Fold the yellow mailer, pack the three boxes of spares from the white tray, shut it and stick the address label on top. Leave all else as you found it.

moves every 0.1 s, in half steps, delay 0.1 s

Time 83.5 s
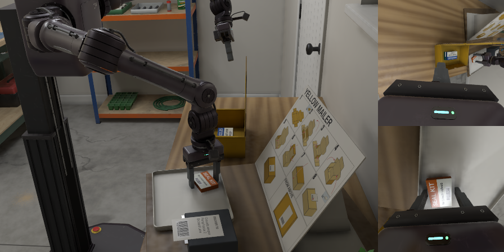C526 R504680506498600505407500463069e446568482 L537624628512585448479452415000e463561702

hold
hold
hold
R496498500500500500496
hold
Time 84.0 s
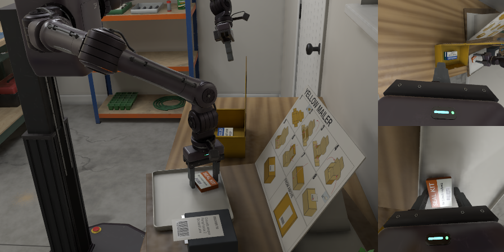C526 R504680506498600505407500463061e446568482 L537624628512585448479451415000e463561702

R498498500500500500496
hold
R498500500500500498496
hold
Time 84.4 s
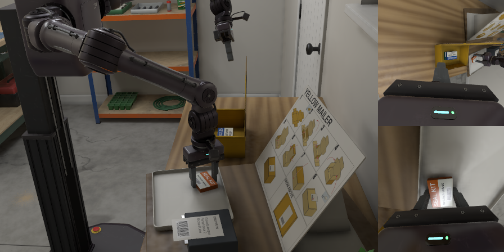C526 R504680506498600505407500463056e446568482 L537624628512585448479452415000e463561702

R498500500500500500500
hold
R498500500500500500496
hold
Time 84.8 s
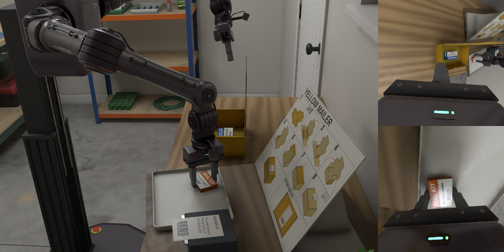C526 R504680506498600505407500463055e446568482 L537624628512585448479451415000e463561702

hold
R498456502500506500500
R499414506500512500500
R504398519500516498500
R504408533500516500500
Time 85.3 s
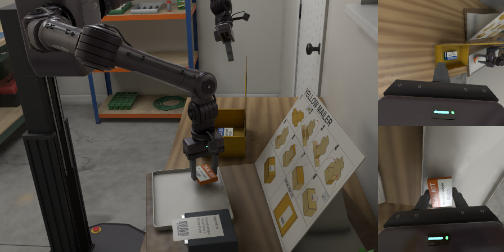C526 R504668507499600505405500469055e443562479 L537624627512585448479451415000e463561702

R515430558500516500500e523470525
R522456581500514502500
R525478592500514502500
R527492596500516500500
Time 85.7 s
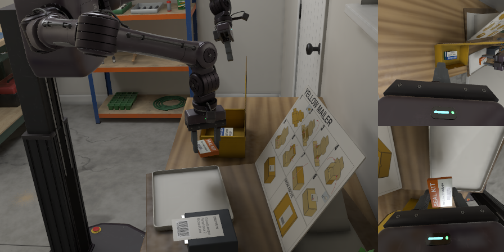C526 R508655521499600505402500480055e449558486 L536624628512585448479452415000e463562702

R527498596500516498500
R525498596500514498500
R523498595500514500500
R525498596500516500500
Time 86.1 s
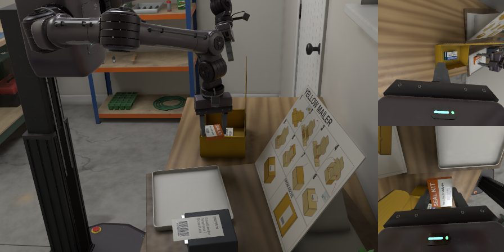C526 R515655542500600505400500492055e460560499 L537624628512585448479451415000e463562702

R527498596500516500500e541508581
R527498596502514498500e535510591
R525500594500514498500e529510590
R524502589500514498500
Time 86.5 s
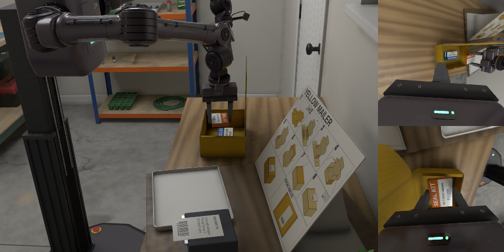C526 R522655563500600505400500504055e468562518 L537624628512585448479451415000e463562702

R518508567500512498500
R509518539502510500500
R502514514
hold
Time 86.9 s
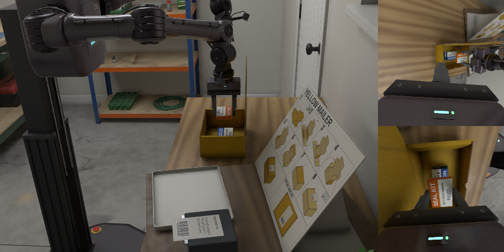C526 R526657577500600505401500512055e470565528 L537624628512585448479451415000e463562702

R496498498
hold
R496502500
R496522498
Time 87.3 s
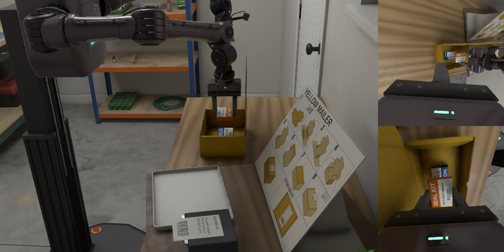C526 R526658577501600506401500512055e470566529 L537624628512585448478451415000e463562702

R498542498
R498552498
R498550498
R496544498
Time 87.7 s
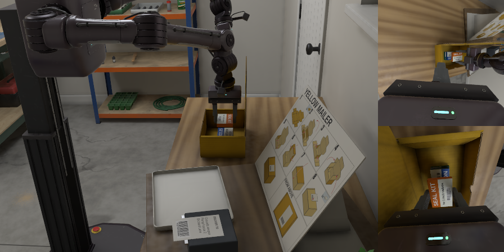C526 R526667577500600505401500512055e470572531 L537624628512585448479451415000e463562702

R496532498
R496520500
R496510500500500500518
hold
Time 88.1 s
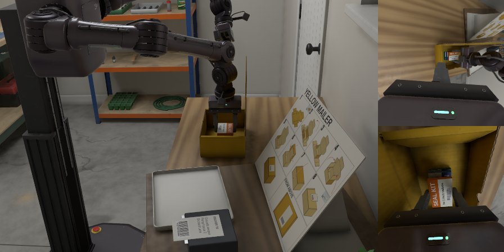C526 R526674577500600505401500512055e470575533 L537624628512585448479451415000e463562702

hold
hold
hold
hold
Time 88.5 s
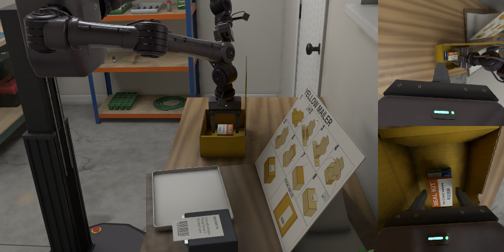C526 R526674577500600505401500512073e470575533 L537624628512585448479451415000e463562702

R496492498500496498497
R496454498502474496500
R497416494504452497500
R492410469506442497497e497430455
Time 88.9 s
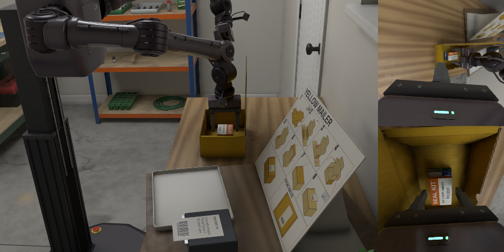C526 R526667577501600507400502499070e470569528 L537624628512585448479451415000e463562702

R485428444507440495500 L497494494
R479458419507440495497 L508472467
R477484403507440495500 L519448440
R480494397507440493497 L525438426
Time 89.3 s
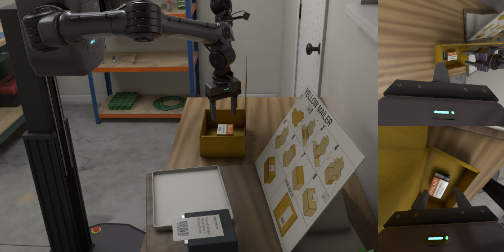C526 R523655564501599511411506455064e465558511 L538620624512585448479451415000e467559698

R480496397507440493500 L525438426
R486490400507440491497 L523438428
R495478405507440491500 L519442428
R518460418505440489497 L513458421
